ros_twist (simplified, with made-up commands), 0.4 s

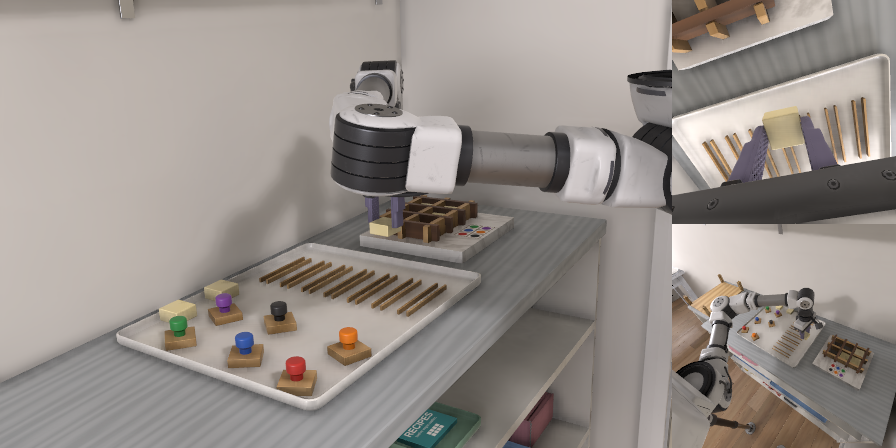R 690 -114 98, 0 0 -100, -99 16 0, 38. Base. Camera 168 886 435, 50 -81 -29, -86 -51 -6

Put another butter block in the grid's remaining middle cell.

twist: {linear: {x: 0.054, y: -0.236, z: 0.024}, angular: {x: -0.01, y: 0.00, z: 0.07}}
gripper: {position: 0.036}
cmd_vel: {linear: {x: 0.000, y: 0.000}, angular: {z: 0.000}}
